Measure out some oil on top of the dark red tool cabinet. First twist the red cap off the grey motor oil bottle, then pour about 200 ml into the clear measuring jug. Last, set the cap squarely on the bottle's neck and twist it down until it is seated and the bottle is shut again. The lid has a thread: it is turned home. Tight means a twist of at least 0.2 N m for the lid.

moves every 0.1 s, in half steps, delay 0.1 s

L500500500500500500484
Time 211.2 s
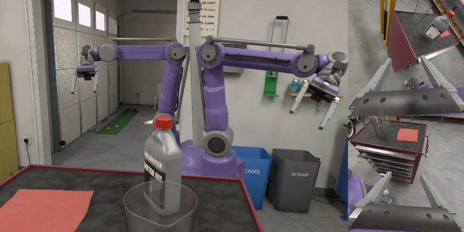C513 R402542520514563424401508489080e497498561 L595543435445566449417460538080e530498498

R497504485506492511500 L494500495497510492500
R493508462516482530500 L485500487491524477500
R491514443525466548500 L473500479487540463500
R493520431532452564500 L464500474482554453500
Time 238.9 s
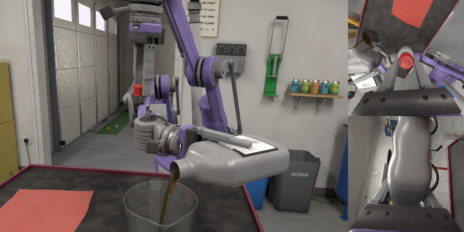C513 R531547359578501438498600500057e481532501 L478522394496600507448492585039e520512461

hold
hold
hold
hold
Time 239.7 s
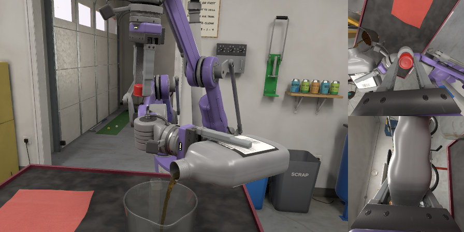C513 R531547359578501438498600500057e481532501 L478522394496600507448492585039e520512461

hold
hold
hold
R499496502
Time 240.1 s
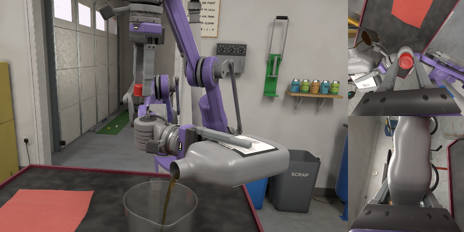C513 R531547359578501438498600500057e481532501 L478522394496600507448492585039e520512461

R499496502501500498500
hold
hold
hold
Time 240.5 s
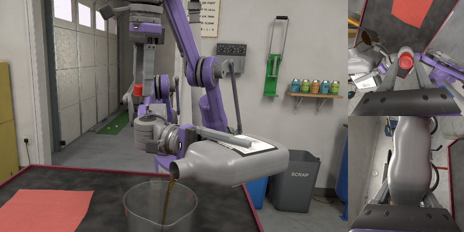C513 R531546359578501438499600500057e481532501 L478522394496600507448492585039e520512461

R502512501491500513500
R502524501483498525500
R500528500481498528500
R496528499482500530500
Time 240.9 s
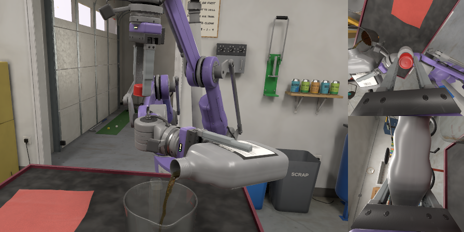C513 R531549359579505438489599494057e481532501 L478522394496600506448492585039e520512461

R494526498482502530500
R493522496482500527500
R493518496486500522500
R493512496490500518500
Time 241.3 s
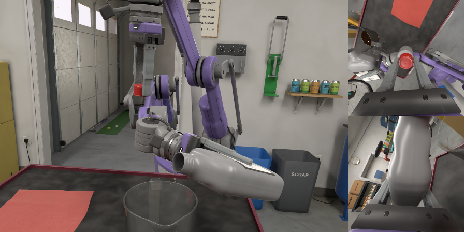C513 R530556358576513437468592480057e481532501 L478522394496600506448492585039e520512461

R496504499495500509500
hold
hold
hold
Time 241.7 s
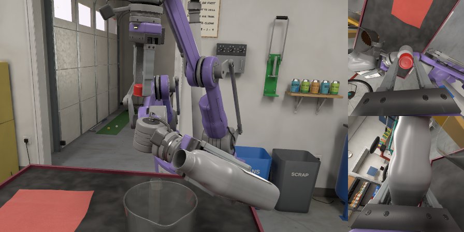C513 R529558358575517436460588476057e481532501 L478522394496600507448492585039e520512461

hold
hold
hold
hold
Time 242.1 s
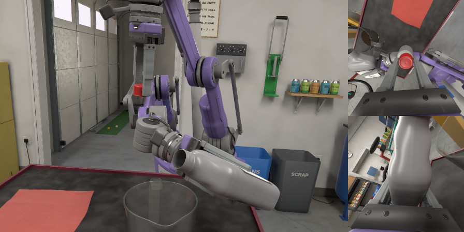C513 R529558358575516436460588476057e481532501 L478522394496600507448492585039e520512461

R491498511495500506500
R480498520491500513500
R472498529489500519500
R467498535483500525500
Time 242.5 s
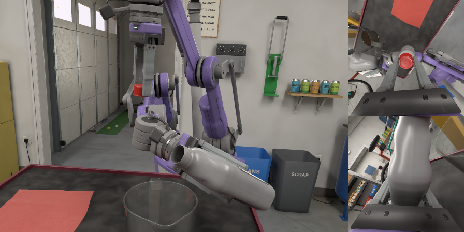C513 R527558360574518435455585473057e481529503 L478522394496600507448492585039e520512461

R463500540482500530500
R460502540482500530500
R460502540484500528500
R462502538484500528500
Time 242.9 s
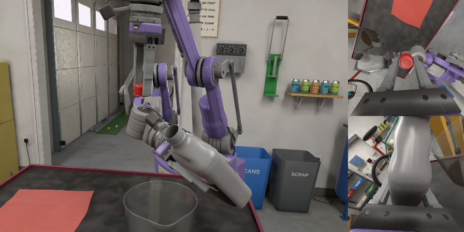C513 R519558368569525432438569462057e478520512 L478522394496600507448492585039e520512461

R462504538481498528500
R459508539481498528500
R459510539482500530500
R462510538482500530500 L502498501
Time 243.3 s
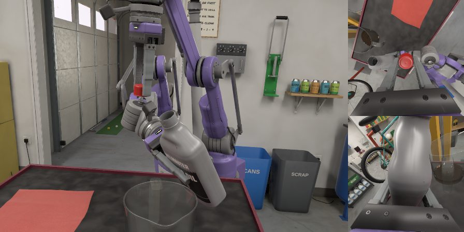C513 R511560376563530429425548454057e476513521 L478522394496600507448492585039e520512461

R462512538481500528500 L514496502498498499500
R460514537481500528500 L529494503495494496500
R462516538482500530500 L543492508494490495500
R463520537484500528500 L551494515493490496500
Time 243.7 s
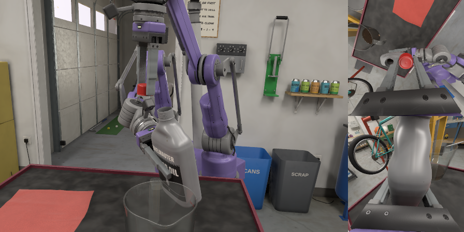C513 R502563384556533424417522449057e475508529 L481521394497600505446494584039e522510464

R470530529486500522500 L545498515493492496500
R479538521490500515500 L533500510495494496500
R489534509496500507500 L516500503
R496522502 L504500501
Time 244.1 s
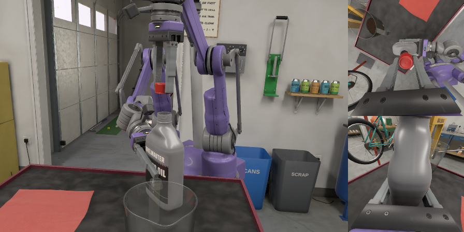C513 R495570391550533420415502447057e475506533 L491521397500600500441499581039e528503476

R499510502
hold
hold
hold
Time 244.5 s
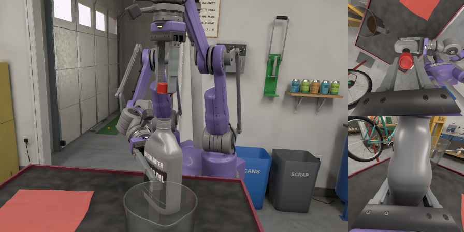C513 R495572391550534420415500447057e474506532 L491521397500600500441500581039e528503477

R498502499500500500500
hold
L500508500496500502500
L500524500492500503500
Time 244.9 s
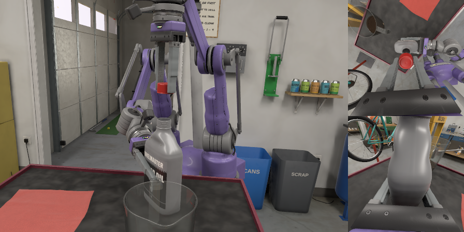C513 R495572391550534420415500447057e474506532 L491521397500600500441500581039e528503477

L500536503485500508500
L500544506477500512500
L502548507478500510500
L502546504486500507500
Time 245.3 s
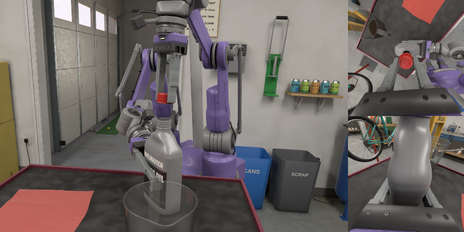C513 R495572391550534420415500447057e474506532 L491528398494599489441505580039e534498491

L500536500
L500522497
L497510495
L495504490
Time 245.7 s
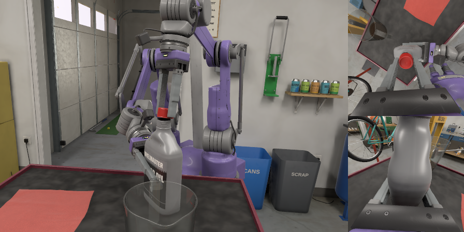C513 R495572391550534420415500447057e474506532 L492536398491598483441508580039e538497500

L494504489504500498500
L497506495512500495500
L500508497518500492500
L503508500523500488500
